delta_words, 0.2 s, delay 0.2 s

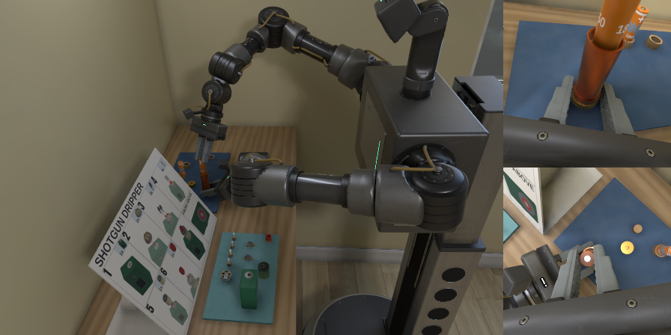R -187 698 1034, -29 89 -36, -78 0 62, 17. L -184 826 1032, -82 47 32, 36 1 93, 33. Base. Camera 854, -3 58 81, 100 4 0

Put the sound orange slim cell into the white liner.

R down 10 close 4 L right 0 tipaway 0 close 4 B500500500
